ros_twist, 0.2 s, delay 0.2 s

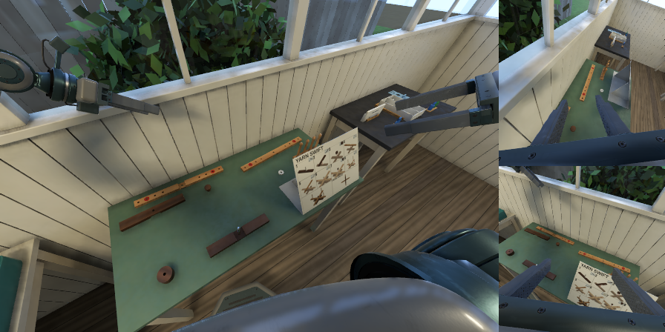R 382 -466 562, 62 47 -63, 59 -81 -2, 128. L 676 144 507, 33 -70 -63, -71 -63 32, 58. Base. Head -16 50. Camera 129 -22 806, 62 -18 -76, -27 -96 0

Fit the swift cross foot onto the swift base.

right_twist: {linear: {x: 0.000, y: 0.000, z: 0.000}, angular: {x: 0.00, y: 0.00, z: 0.00}}
right_gripper: {position: 0.128}
left_twist: {linear: {x: -0.025, y: 0.101, z: -0.206}, angular: {x: 0.11, y: -0.01, z: -0.13}}
left_gripper: {position: 0.058}
cmd_vel: {linear: {x: 0.000, y: 0.000}, angular: {z: 0.00}}
head: {pan: 0.00, tilt: 0.00}
